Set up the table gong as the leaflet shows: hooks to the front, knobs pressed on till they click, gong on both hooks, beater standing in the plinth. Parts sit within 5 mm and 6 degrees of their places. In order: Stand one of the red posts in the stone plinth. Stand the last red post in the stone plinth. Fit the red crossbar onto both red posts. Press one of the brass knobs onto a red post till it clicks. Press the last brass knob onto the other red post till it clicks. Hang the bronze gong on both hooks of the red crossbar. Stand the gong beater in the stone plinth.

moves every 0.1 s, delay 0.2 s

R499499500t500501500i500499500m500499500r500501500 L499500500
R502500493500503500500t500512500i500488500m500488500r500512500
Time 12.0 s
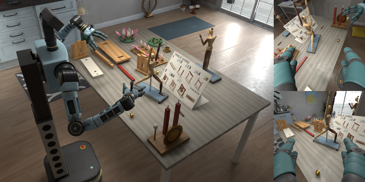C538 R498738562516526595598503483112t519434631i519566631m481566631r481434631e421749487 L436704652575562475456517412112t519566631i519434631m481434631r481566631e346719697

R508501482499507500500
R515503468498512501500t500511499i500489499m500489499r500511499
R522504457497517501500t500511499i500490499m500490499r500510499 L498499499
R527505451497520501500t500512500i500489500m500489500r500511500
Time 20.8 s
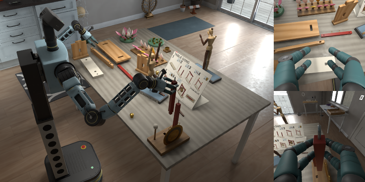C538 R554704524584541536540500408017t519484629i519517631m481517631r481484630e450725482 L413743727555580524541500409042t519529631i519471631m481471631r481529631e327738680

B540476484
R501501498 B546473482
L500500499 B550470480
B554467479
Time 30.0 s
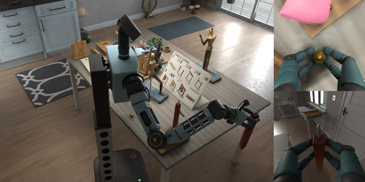C538 R642705461590541514516500401017t519483630i519516630m481517631r481483630e529725446 L547806728500599516600500496021t519519631i519482631m481482631r481518631e491736670

Lt500496500i500505500m500505500r500495500
Lt500496500i500505500m500505500r500495500
Lt500496500i500505500m500505500r500499500
Lt500496500i500505500m500500499r500501500
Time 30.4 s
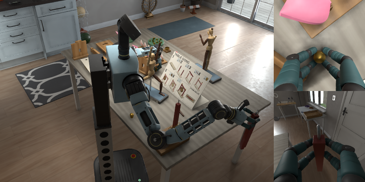C538 R642705461590541514516500401017t519483630i519516630m481517631r481483630e529725446 L547806728500599516600500496010t519514631i519487631m481487631r481513631e491736670

Lt500496500i500500499m500499500
Lt500497498i500507497m500508497r500491497
Lt500494497i500512494m500514494r500484494
Lt500494497i500514494m500516494r500485494
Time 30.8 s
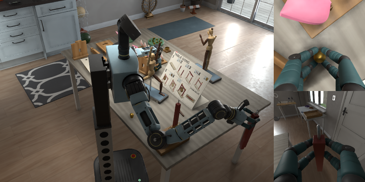C538 R642705461590541514516500401017t519483630i519516630m481517631r481483630e529725446 L547806728500599516600500496004t519510631i519490631m481489631r481513631e490736670

Lt500493497m500512495r500489495
Lm500511495r500489495
Li500512494r500488494
Lt499494497
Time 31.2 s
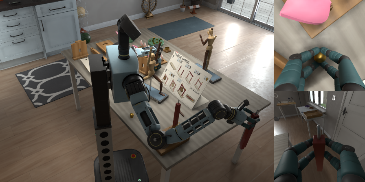C538 R642705461590541514516500401017t519483630i519516630m481517631r481483630e529725446 L547806728500599516600500496000t519509630i519494630m481495629r481508630e491736670

Lt499493497i500512494m500511494r500487494
Lm500512494
R498497500 L499497499i500513494r500486494
R498488499500499500500 L499488498r500486493
R497475499500498500500 L499475497t499493497m500513494
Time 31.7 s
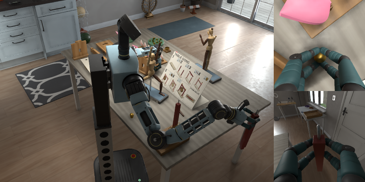C538 R642705461590541514516500401017t519483630i519516630m481517631r481483630e529725446 L547806728500599516600500496000t519508629i519494630m481495629r481508630e491736670

R497460498500496500500 L500461497500502500500i500514493r500485493
R496450498500495500500 L502451498500505500500t499492496i500515492m500514493r500484492
R496446498500495499500e516465496 L505444502499509500500t499491496i500516492m500515492r500483491
R496449498500495499500e516471500 L508441506499513500500
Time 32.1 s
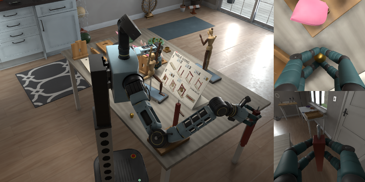C538 R642698461590541516518500402017t519483630i519516630m481517631r481483630e531721444 L548799727501599516600500496000t519508629i519495630m481495630r481508630e487735672

R497458498500496500500 L510439510499516500500
R498469499500497500500 L510439512500517500500
R498482499 L510439512500517500500
R498491499 L510440512500516500500
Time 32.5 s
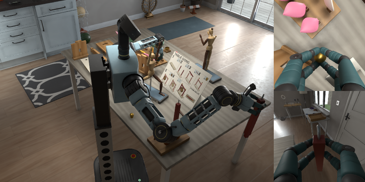C538 R641680460588541522524500403017t519483630i519516630m481517631r481483630e536709444 L550779729503599516598500481000t519508629i519495630m481496629r481508630e486728676

L509443510500516500500e523476504
R498499499 L508449509500514500500
L507459507500512500500
L505469506500508500500e512477502
